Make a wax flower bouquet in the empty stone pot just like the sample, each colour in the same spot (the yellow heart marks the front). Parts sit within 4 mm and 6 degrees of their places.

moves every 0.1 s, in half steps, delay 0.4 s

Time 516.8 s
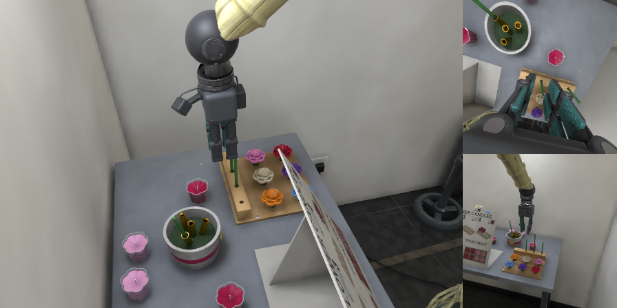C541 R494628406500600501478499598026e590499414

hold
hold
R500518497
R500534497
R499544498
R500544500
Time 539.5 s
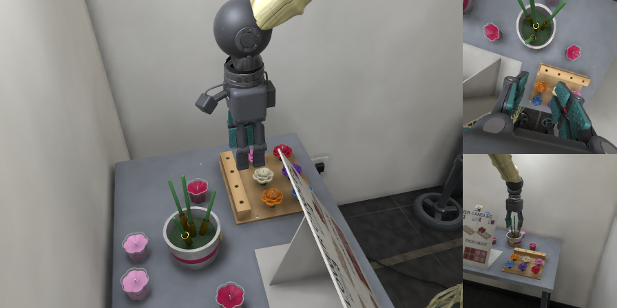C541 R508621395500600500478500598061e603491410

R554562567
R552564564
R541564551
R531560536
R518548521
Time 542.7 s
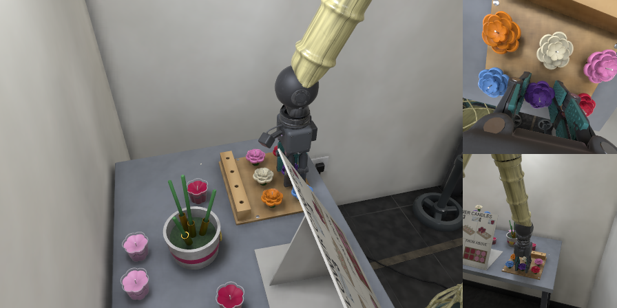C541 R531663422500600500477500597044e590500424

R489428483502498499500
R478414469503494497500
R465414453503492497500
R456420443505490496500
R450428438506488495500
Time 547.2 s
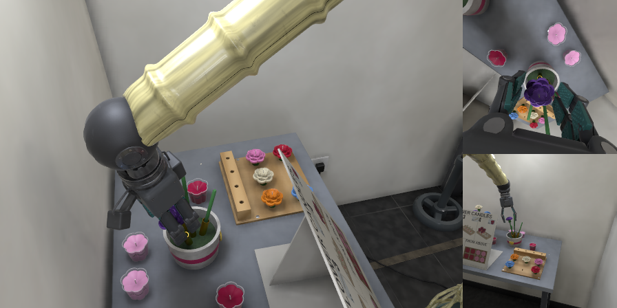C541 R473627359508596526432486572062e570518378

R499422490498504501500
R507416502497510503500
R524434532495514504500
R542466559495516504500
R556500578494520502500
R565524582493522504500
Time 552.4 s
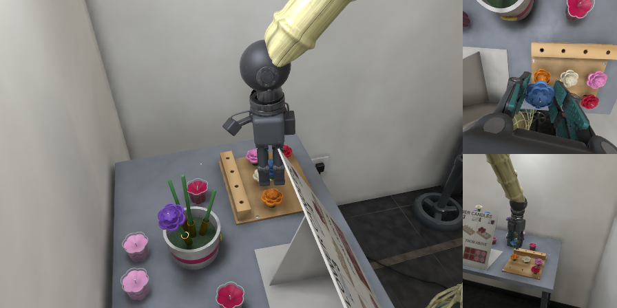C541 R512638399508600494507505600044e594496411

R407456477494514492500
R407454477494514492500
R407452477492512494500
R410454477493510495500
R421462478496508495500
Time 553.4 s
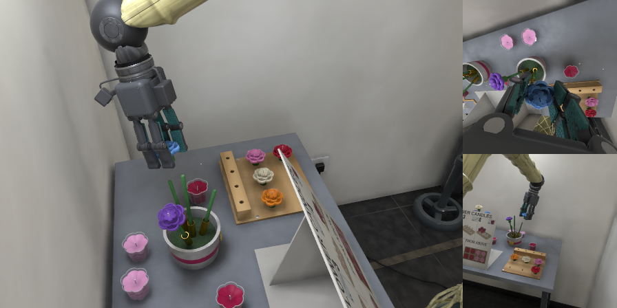C541 R465614387519596481530513595044e567517407

hold
hold
R515512495
R525524492
R525532489
R516532491
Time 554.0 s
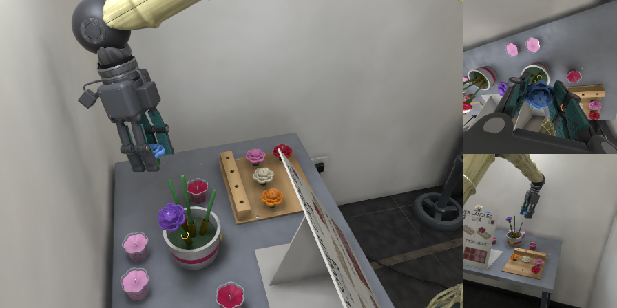C541 R462615386519596479531514594044e564520407

R509532492
R506528495
R505522493
R505520493
R505514496
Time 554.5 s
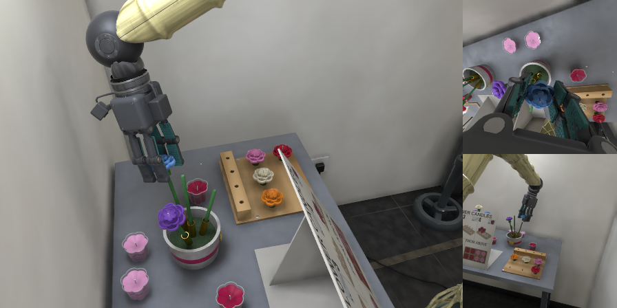C541 R467622384519596479531514594044e565519406

hold
hold
hold
R499500498500500500518
hold
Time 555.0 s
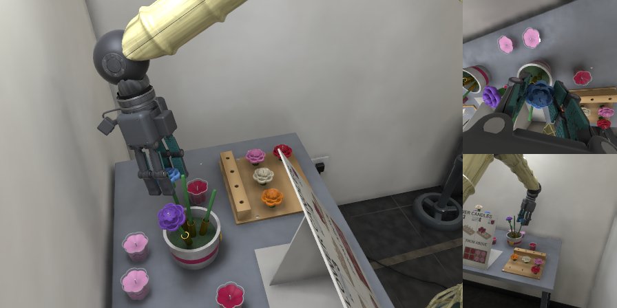C541 R468628383519596479531514594044e564520406

hold
hold
hold
hold
R497478505
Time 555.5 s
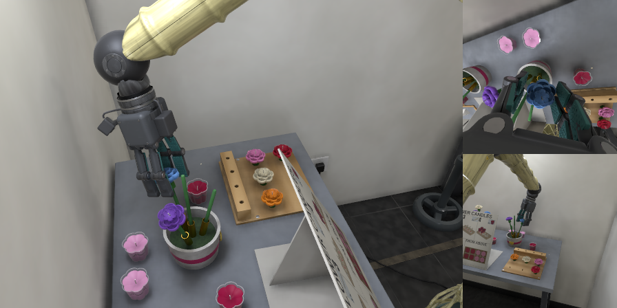C541 R468628383519596479531514594062e564520406

R495456512501498502500
R502442524501496502500
R516444537501494502500
R538468554503492503500
R560494567504488505500
R571514571505486506500
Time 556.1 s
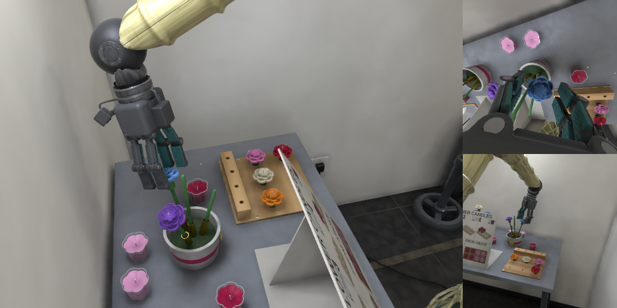C541 R467620385519596480530514595062e567517407

R573524567504484507500
R573532564506484508500
R573536564506482508500
R573538564506480508500
R573540564506480508500
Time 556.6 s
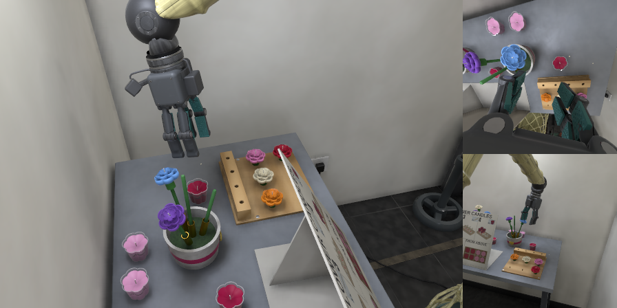C541 R482619402515598485518512597062e579507417

R573540561506480508500
R572540560508480509500
R572542560508482509500
R573542558505482509500
R572544557505482509500
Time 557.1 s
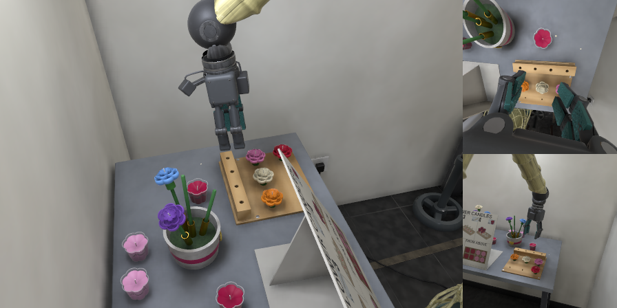C541 R502630419510599492500508600062e591499427

R568546555505484506500
R558546543505486503500
R543546532504490505500
R524540519503494503500
R512528508
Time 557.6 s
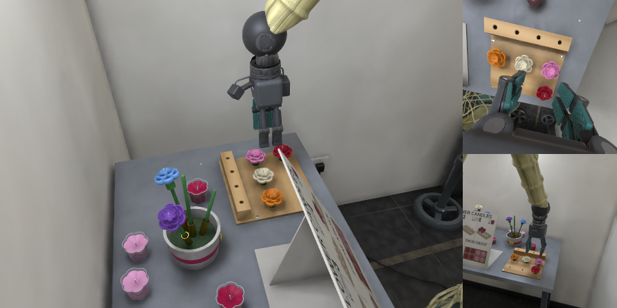C541 R521642435502600498483502598062e601496436

R504516502
hold
hold
hold
hold
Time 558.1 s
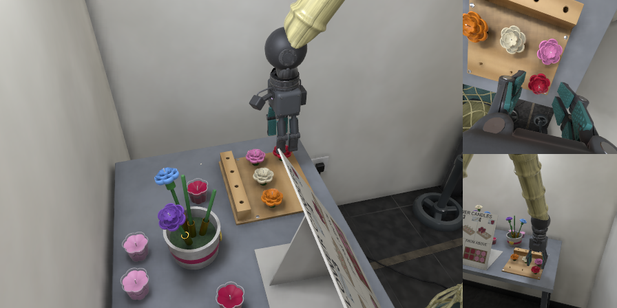C541 R527651440500600500478500597062e599498439

hold
R500514497
R500528497
R499538498
R500540500
R502534499
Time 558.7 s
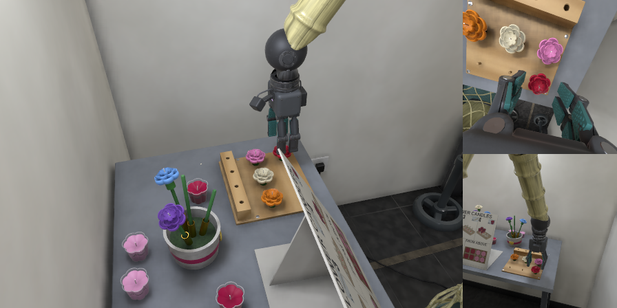C541 R527652440500600500478500597062e598498439

R502526499
R502514499501500502500
hold
hold
R500498500500500500479
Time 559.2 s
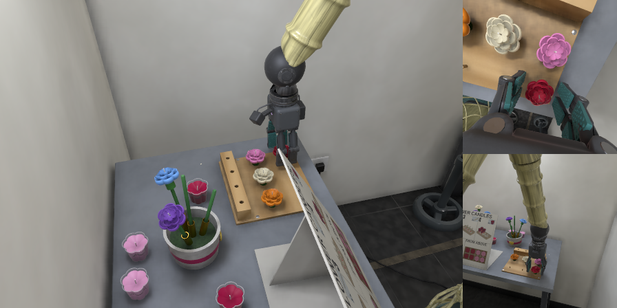C541 R527662440500600500478500597062e591502439

hold
hold
hold
hold
hold
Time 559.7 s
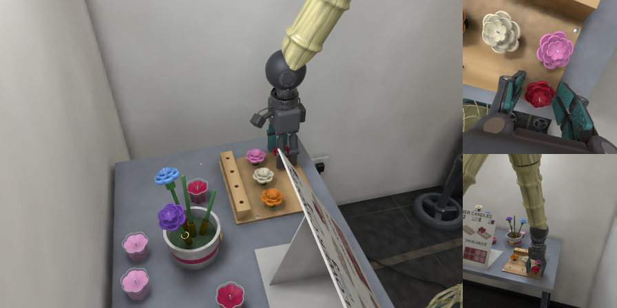C541 R527662440500600500478500597046e590503438

R500478500500500500497
R499454496500500500497
R493430482500500503497
R483420465498500504497
R469426445500500506497
R460440429498500507497
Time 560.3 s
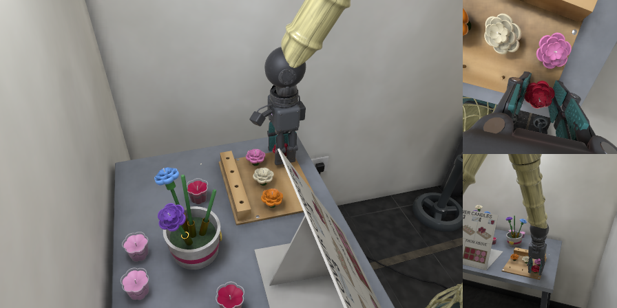C541 R527658439500600500478500597044e594500438

R455452420498500510497
R455454417498500510497
R454454416496500511497
R453454414496500511500
R455454417496500511500
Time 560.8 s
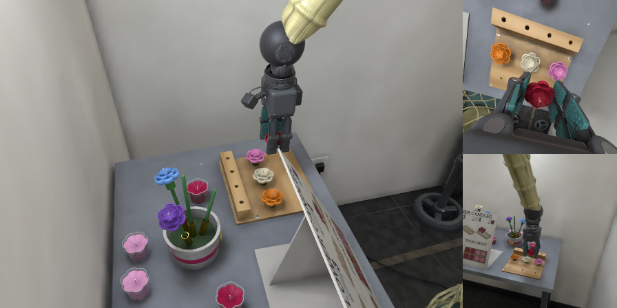C541 R519640424494600499478499597044e603493429

R454452418496500514500
R455450420496500514500
R455448420496500511500
R458446420498498510500
R458446423498500510500
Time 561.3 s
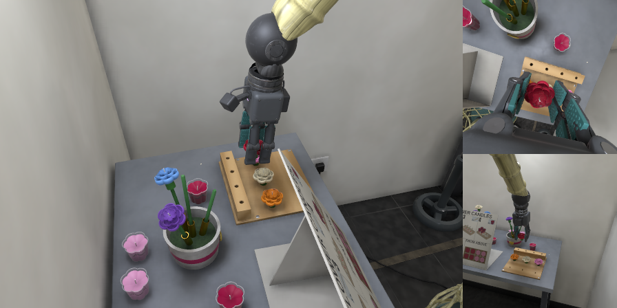C541 R507628402484599497478499598044e605491416

R463456432497500508500
R466470442497500505500
R473490462498500504500
R482504479
R494508492
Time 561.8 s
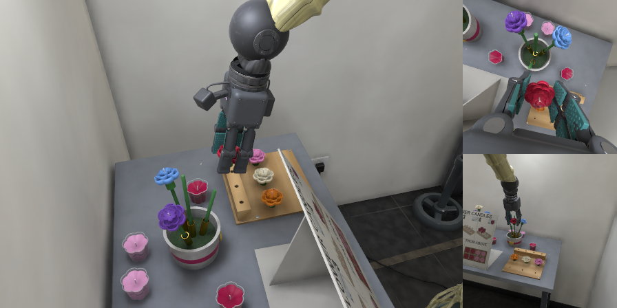C541 R495614381475597495478499598044e606490405

hold
R500500500
hold
hold
hold
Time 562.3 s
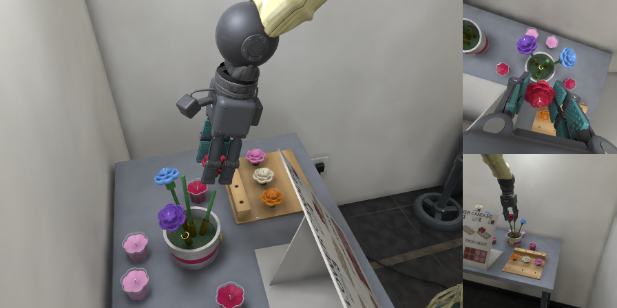C541 R491614376473596494478500598044e604491402

R506516500
R510534502
R506542500
R496536498
R493530498
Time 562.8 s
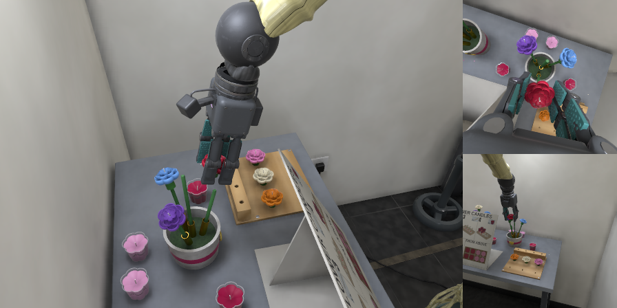C541 R492615376473596494478500598044e603491402

R493526498
R495524497
R495520497
hold
hold
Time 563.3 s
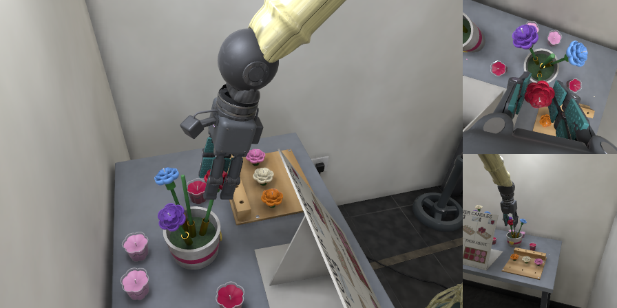C541 R491624376473596494478500598044e598494400

R501500502
hold
R500500500500500500518
hold
hold
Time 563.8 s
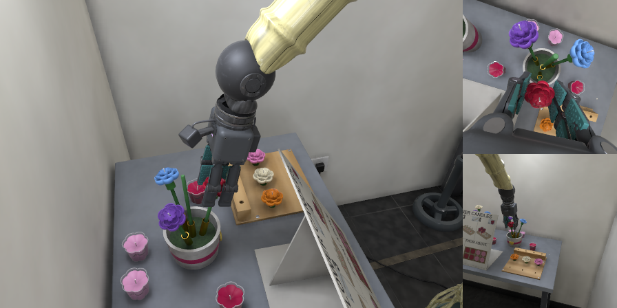C541 R490627375473596494478500598044e596495400

hold
hold
hold
R506478500
R514458504
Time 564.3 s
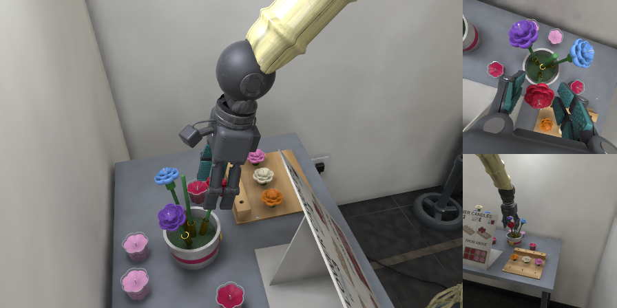C541 R490627376473596494478500598062e596495400

R529450522500500497500
R541458542502500493500
R546488563502500490500
R551518578504500486500
R547542583504500483500
R542554580504500483500
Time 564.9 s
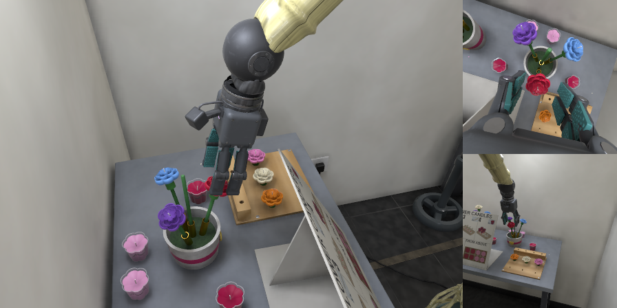C541 R496618380475597495478500598062e604491404

R536562579504500483500
R534564576504500483500
R531568573503500485500
R527572569502500487500
R520568554505500490500
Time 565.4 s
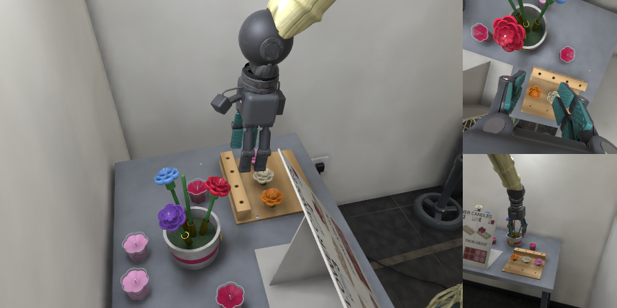C541 R507627399487599497478500598062e605491414

R514562535503500492500
R509546516
R504532507502500499500
R503516503
hold
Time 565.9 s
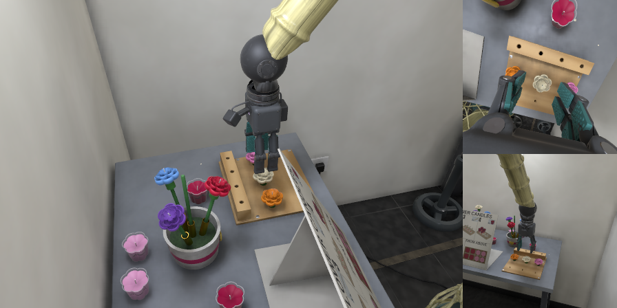C541 R514647417499600500478500597062e592498423

hold
hold
hold
hold
R500498497
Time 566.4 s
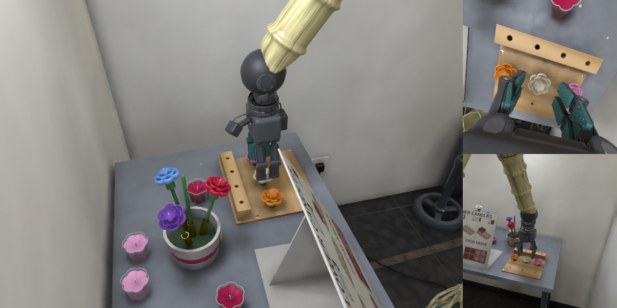C541 R514651418500600500478500597062e589500423

hold
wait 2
R499514498
R499530498
R497540500
R500540500
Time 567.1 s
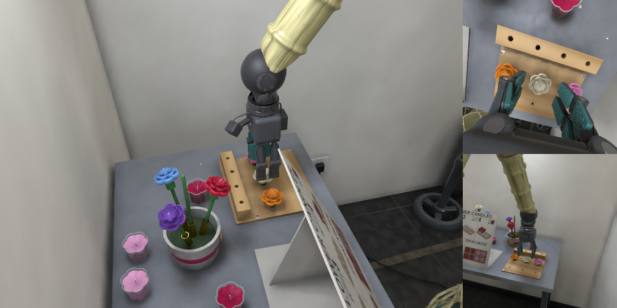C541 R514651418500600500478500597062e589500423

R502534499
R502526499
R500514500
R500504500
hold
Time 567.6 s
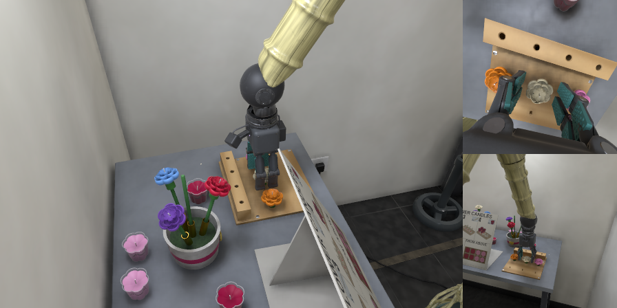C541 R514661418500600500478500597062e583505422

R502500499500500500479
R500500500
hold
hold
hold
R502498499500500500496
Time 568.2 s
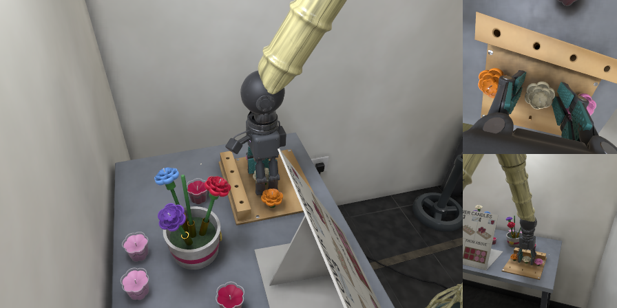C541 R514663418500600500478500597050e581506422

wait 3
R500478500e515490508
R499454498e532480510
R492428491
R483414483
R468412469
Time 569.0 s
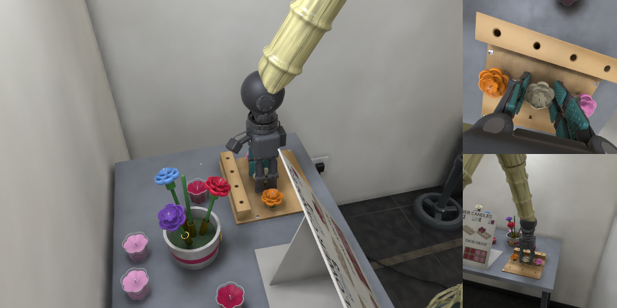C541 R514661418500600500478500597044e582505423

R456418458
R450426448
R446430443
R447434440
R445436439
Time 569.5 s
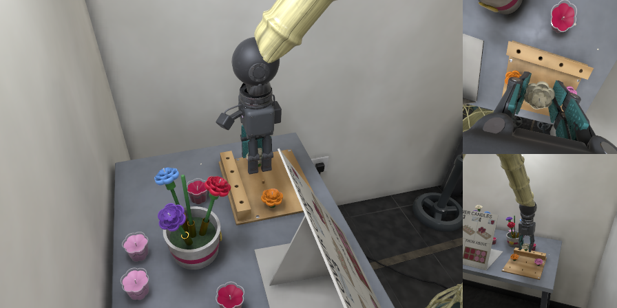C541 R508640412500600500478500597044e593498420

R447436438
R448436436
R450436438
R450436438
R450436435
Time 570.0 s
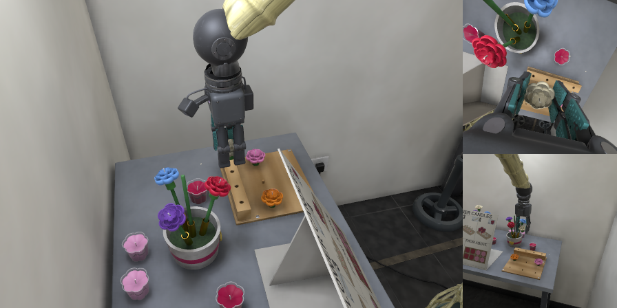C541 R493622396500600501478500598044e592497411

R451438437
R456450443
R464466452
R476488468
R487504482
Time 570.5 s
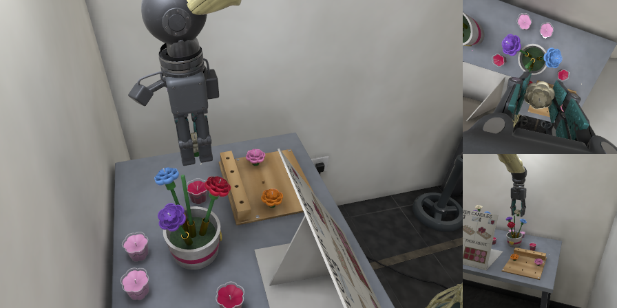C541 R480604379500600501478499598044e588500401

R494508492
hold
hold
hold
hold
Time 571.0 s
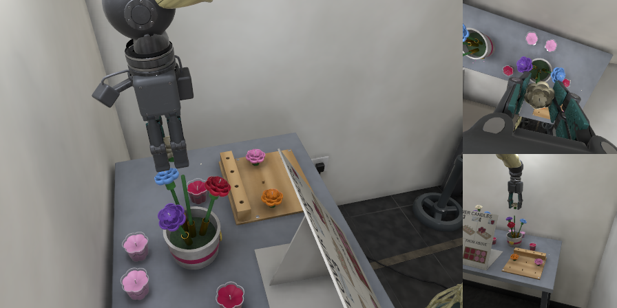C541 R474601371500600500478500598044e584503397

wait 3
R514514504
R522528507
R518536506
R510538502
R503536500
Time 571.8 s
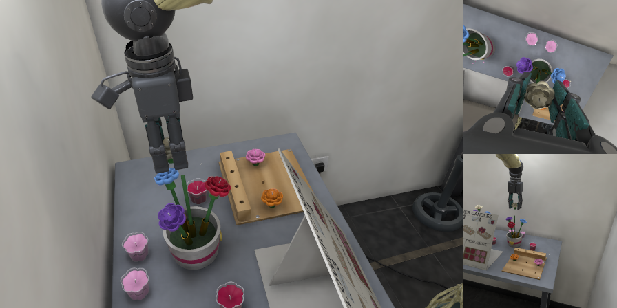C541 R475602372500600500478500598044e585503397

R501528502
R500522500
R500522500
R502516499
hold
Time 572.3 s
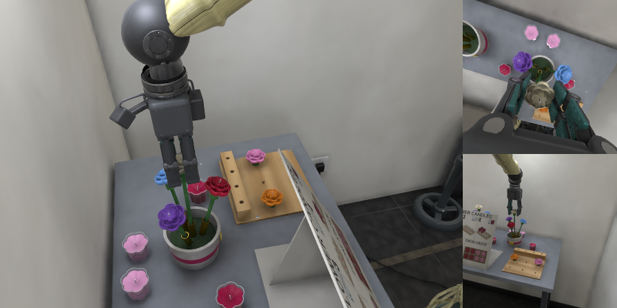C541 R477611373500600500478500598044e584503397

hold
R500498500
R500500500500500500518
R500500500
hold
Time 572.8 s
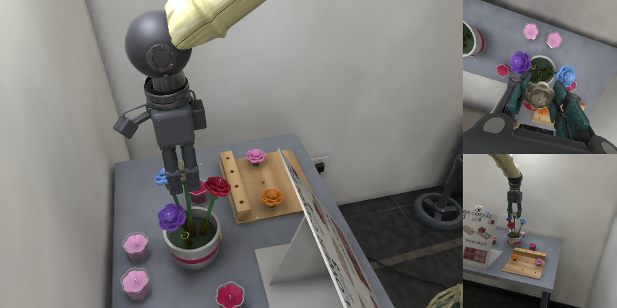C541 R478615373500600500478500598044e583504397

hold
hold
hold
hold
R500476500
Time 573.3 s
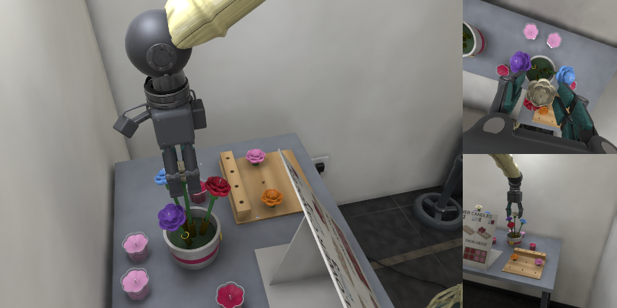C541 R477615373500600500478500598062e583504397

R500448500500500500527
R502418499
R503402497500500500537
R500404497
R497418500
R497444500
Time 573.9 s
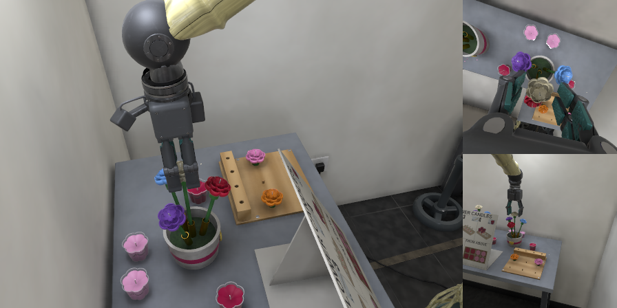C541 R477608373500600500478500598068e586502397

R500464500
R500482500
R500494500
hold
hold
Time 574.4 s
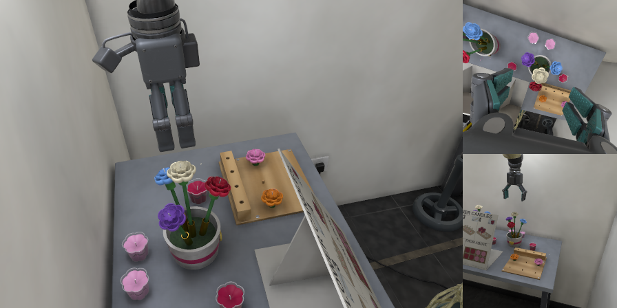C541 R477587373500600500478500598100e591498398

hold
hold
hold
hold
hold
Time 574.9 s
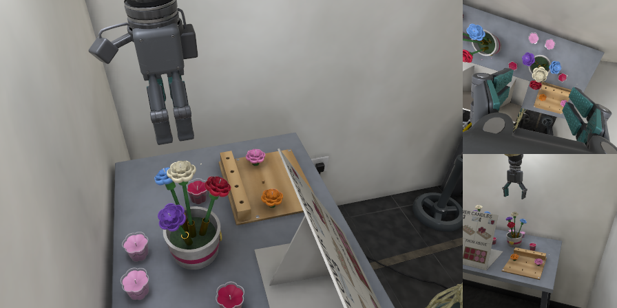C541 R477585373500600500478500598100e591498398

hold
hold
hold
hold
hold
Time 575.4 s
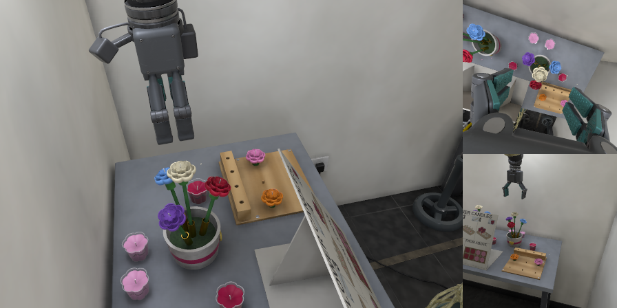C541 R477585373500600500478500598100e591498398

hold
hold
hold
hold
hold
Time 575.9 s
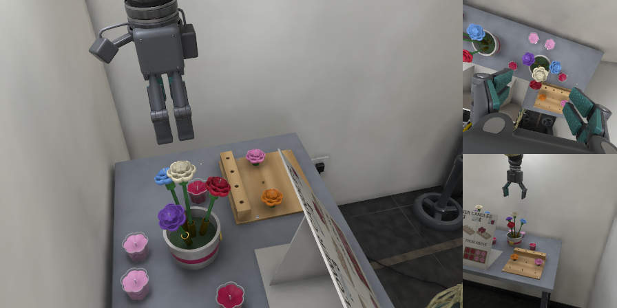C541 R477585373500600500478500598100e591498398

done
